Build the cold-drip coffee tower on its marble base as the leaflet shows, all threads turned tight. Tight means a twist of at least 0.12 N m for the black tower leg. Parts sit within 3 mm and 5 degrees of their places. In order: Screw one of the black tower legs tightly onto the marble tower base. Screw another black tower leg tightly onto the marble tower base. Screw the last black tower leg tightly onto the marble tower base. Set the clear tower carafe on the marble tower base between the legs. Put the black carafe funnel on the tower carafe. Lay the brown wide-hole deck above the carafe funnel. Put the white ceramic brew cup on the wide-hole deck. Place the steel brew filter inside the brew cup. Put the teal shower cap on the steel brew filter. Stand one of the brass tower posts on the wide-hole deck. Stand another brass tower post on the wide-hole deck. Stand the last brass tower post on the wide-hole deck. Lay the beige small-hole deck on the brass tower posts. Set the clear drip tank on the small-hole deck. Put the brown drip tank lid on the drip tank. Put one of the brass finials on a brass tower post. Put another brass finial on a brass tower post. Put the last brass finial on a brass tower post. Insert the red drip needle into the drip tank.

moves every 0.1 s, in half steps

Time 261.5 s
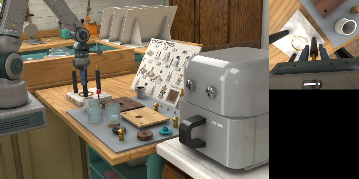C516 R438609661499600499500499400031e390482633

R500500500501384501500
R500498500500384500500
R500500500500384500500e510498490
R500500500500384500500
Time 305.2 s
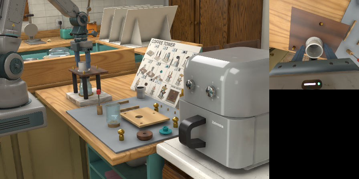C516 R435593680500600500577500437061e387480629

hold
R500490500
R501470499
R503450497
R511442497
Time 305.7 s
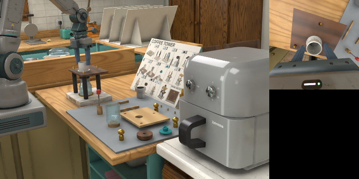C516 R435587679500600500577500437061e386478626

R528448497500504500509
R555468495500508500500
R580488492500512500500
R603510488499516501500
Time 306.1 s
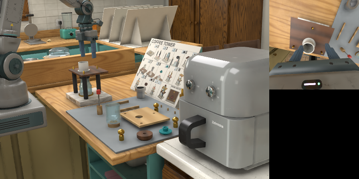C516 R445580679500600501574500433070e388479626

R619528487500520500500
R624550487500520500500
R627566487500520500500
R624576487500520500500
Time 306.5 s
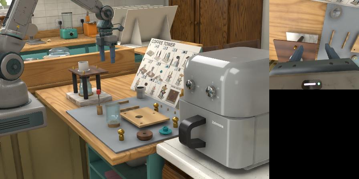C516 R469589676499600500565501424070e403487636

R623578488501520499500
R620578488500520497500
R613576487500520497500
R599570490501518499500
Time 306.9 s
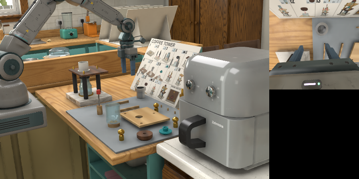C516 R493604673499600500553500415070e422502644

R575558492501514499500
R545550496
R521540498
R507522501
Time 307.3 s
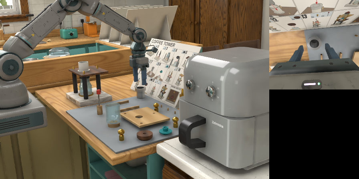C516 R504615672500600500548500412070e432512646

hold
hold
hold
R497514500
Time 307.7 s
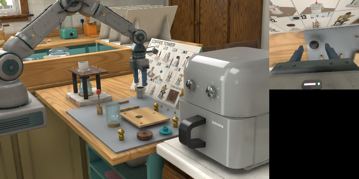C516 R504616672500600500548500412070e432513646

R497526500
R499534499
R500528500
R499518499
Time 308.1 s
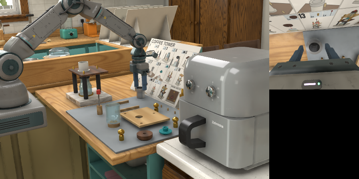C516 R504622672500600500548500412070e433515647

R500506500
hold
R500500500500500500460
R500500500500500500460
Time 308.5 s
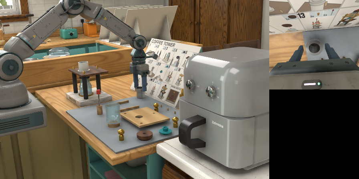C516 R504622672500600500548500412061e434516647

R500500500500500500460
R500500500500500500490
R500500500500502500490
R500498500500500500490
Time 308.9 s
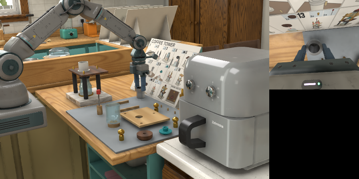C516 R504622672500600500547500412051e434516647

hold
hold
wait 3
R499478499e487490504
R492454500e479476502
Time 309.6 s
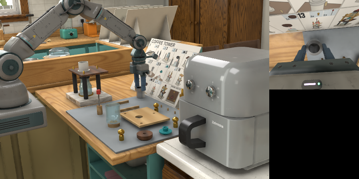C516 R504621672500600500548500412051e433515647

R473432502500496500500e465456494
R453422505499492501500
R431410505499486501500
R415400510500484500500
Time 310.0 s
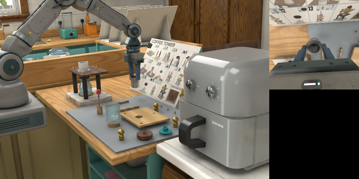C516 R496606673500600500552500415051e424504645

R407396510500482500500
R404396510499482501500
R400400509499482501500
R394406509499482501500
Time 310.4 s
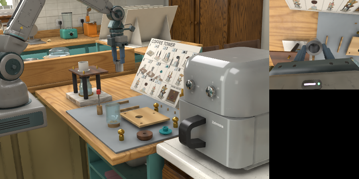C516 R477585675500600500563500422051e406489637

R386418512499482501500
R379432513499482501500
R374450515499482501500
R377464512500484500500
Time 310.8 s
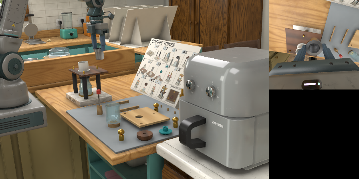C516 R453571678500600500572500430051e390479626

R398484510500486500500
R422500508500488503500
R452520506
R473528505
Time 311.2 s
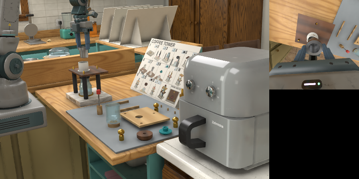C516 R437570679500600500577500437051e382476619

R489522503500500500500
hold
hold
hold
R500502500
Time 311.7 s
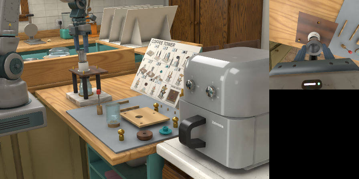C516 R435573679500600500577500436051e382476619

R501506501
R501510501
R501512501
R500512500
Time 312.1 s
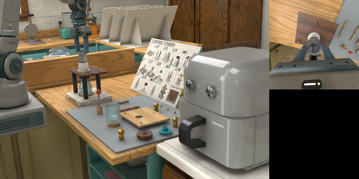C516 R435575680500600500577500436051e383477620

R499512499
R499512499
R500512500
R500512500
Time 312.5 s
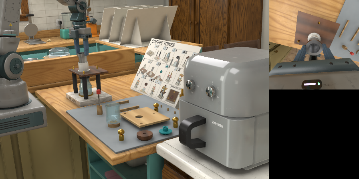C516 R435577680500600500577500436051e383477621

R500512500
R500512500
R500512500
R500512500
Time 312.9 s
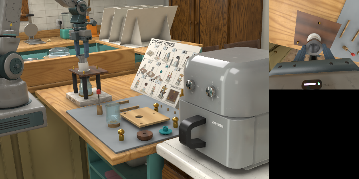C516 R435580680500600500577500436051e384477622

R500512500
R500512500
R500512500
R500510500
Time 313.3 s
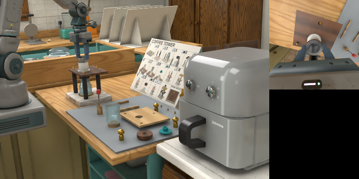C516 R435582680500600500577500436051e385478624

R501510499
R501510499
R500510500
R500508500
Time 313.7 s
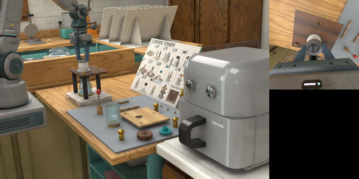C516 R435585680500600500577500436051e385478624

R500506500
R500504500
R500504500
R499506499
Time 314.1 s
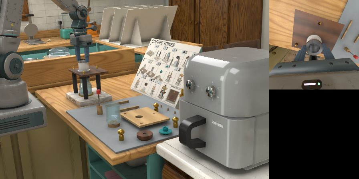C516 R435585680500600500577500436051e386478625

R500500500
hold
R500500500500500500490
R500500500500500500490
R500500500500500500490
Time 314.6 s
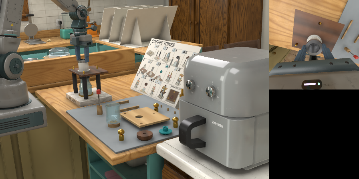C516 R435585680500600500577500436049e386478625

hold
R500500500500500500517
hold
hold
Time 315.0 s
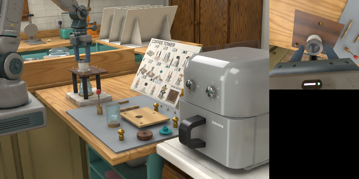C516 R435586680500600500577500436066e386478625

R500486497
R503464494
R510454484500504500500
R519462471500508500474
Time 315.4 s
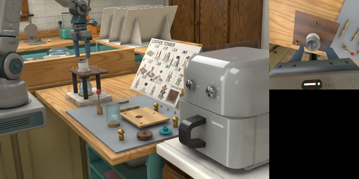C516 R436579678500600500576500435065e384477622

R537478450500514500500
R555490426500520500500
R572504403500524500500
R579518390500528500500
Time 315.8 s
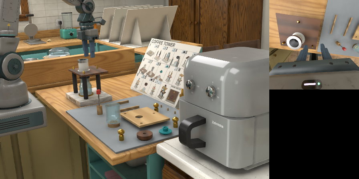C516 R448578662500600501566500425040e385476617

R582530387500530500500
R582540387499530499500
R583544388499530499500
R583544388499530499500
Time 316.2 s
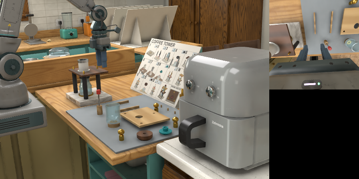C516 R464586640500600500549500413040e392478617

R583542388500530500500
R580544388500530500500
R582544387499530499500
R582544390499530499500
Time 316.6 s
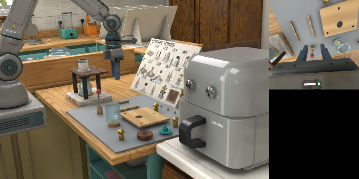C516 R481595617500600500530500405040e407483619

R583544388500530500500e588544499
R582544387500530500500
R580544388499530499500
R582542390499530499500
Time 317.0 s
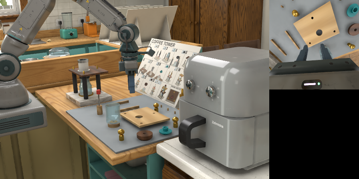C516 R497604595500600500509500400040e425493617

R582544390500530497500
R582544390500530497500
R582544390499530499500
R580542391500530500500
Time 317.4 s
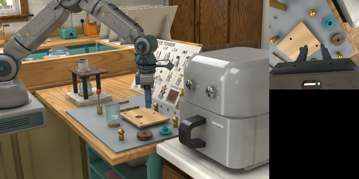C516 R513612572500600500488500401040e442507607

R572540403500526500500
R559534418500522497500
R542532446500516497500
R525534471
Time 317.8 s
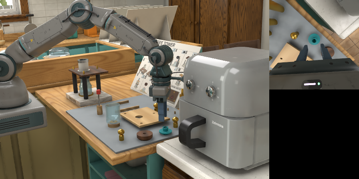C516 R524620557500600500474500403040e453522596

R513530490500504500500
hold
hold
R500498500
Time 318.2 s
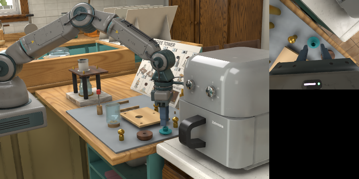C516 R525623556500600500473500404040e455526595

hold
R500504500
R501516501
R503528503
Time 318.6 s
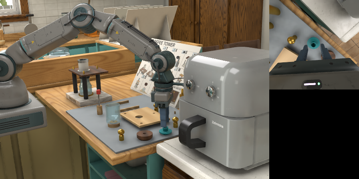C516 R525625557500600500473500404040e455526595

R503534503
R501530501e509518506
R500518500
hold
